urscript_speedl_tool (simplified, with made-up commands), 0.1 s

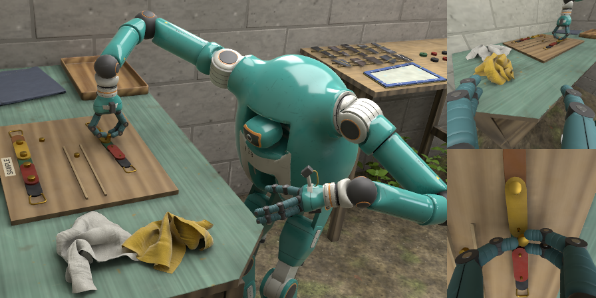R -296 809 1518, 1 100 -1, 84 0 55, 8, tips 0 -13 129, 12 12 131, -12 12 131. L 174 746 1119, -92 33 19, 23 8 97, 126, tips 0 75 145, 12 -74 147, -12 -74 147. Base. Camera 850, 4 48 88, 100 -9 0

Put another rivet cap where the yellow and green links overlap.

right: speedl(in_tool([0.033, -0.025, 0.022, 0.00, 0.00, 0.00]), a=5)
right: rq_move(245)
right: set_thumb([0.000, 0.000, 0.000])
right: set_index([0.000, 0.000, 0.000])
right: set_middle([0.000, 0.000, 0.000])
left: speedl(in_tool([0.000, 0.000, 0.000, 0.00, 0.00, 0.00]), a=5)
left: rq_move(0)
left: set_thumb([0.000, 0.000, 0.000])
left: set_index([0.000, 0.000, 0.000])
left: set_middle([0.000, 0.000, 0.000])
set_base([0.000, 0.000, 0.00])
